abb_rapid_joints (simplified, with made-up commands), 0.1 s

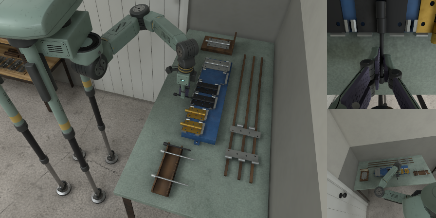R joints -72 95 82 124 81 94 135, 614 63 49, 0 0 -100, -15 -99 0, 5. Torso joints 607. Base. Camera 655 -766 869, -11 66 -75, 99 16 0
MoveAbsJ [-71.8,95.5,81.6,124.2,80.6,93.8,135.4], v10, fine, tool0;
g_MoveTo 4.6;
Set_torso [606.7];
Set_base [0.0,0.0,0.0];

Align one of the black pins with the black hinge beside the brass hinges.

MoveAbsJ [-70.1,95.6,82.0,121.8,81.1,93.7,136.1], v150, fine, tool0;
g_MoveTo 0.0;
